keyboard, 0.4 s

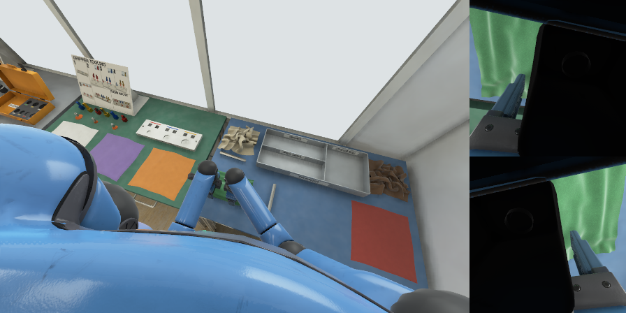R -1 846 278, 0 100 0, 32 0 95, 70. L -106 846 313, 0 100 0, -32 0 -95, 70. Base. Camera 896, 0 86 51, 100 0 0

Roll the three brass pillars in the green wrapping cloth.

R> f9 L> f9 w1
